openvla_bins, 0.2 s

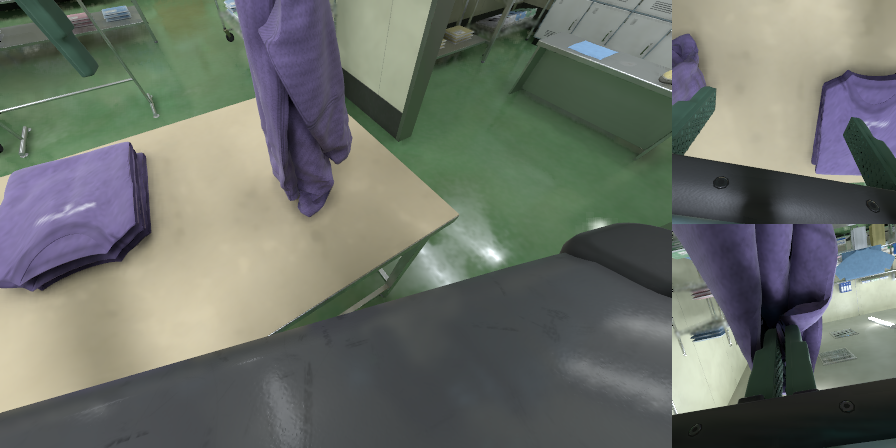R -74 -380 160, -56 -54 63, -81 50 -30, 5. L -288 -136 196, 0 52 85, -97 22 -14, 110. Base. Head -15 58. Camera 1276, 0 -53 -85

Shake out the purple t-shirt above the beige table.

128 120 114 128 128 128 0 128 119 114 129 127 128 255 128 128 128 128 128
